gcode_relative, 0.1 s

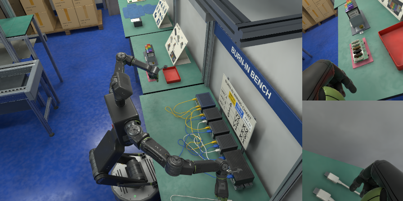R 414 -680 58, 9 -5 -99, -50 -86 0, 16, tips 15 25 124, 15 69 125, 7 43 74, -10 40 66, -22 39 59. L 427 404 171, 17 1 -99, 1 -100 0, 9, tips 15 -30 124, 15 -64 125, 6 -43 74, -10 -41 66, -21 -39 60. Base. Camera -103 -1103 1498, 21 68 -70, 93 -37 -8

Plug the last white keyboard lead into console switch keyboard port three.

T1 G91 G1 X2.4 Y0.7 Z-0.4 A0.0 B0.0 C0.0 S15.9
T2 G91 G1 X0.0 Y0.0 Z0.0 A0.0 B0.0 C0.0 S8.5
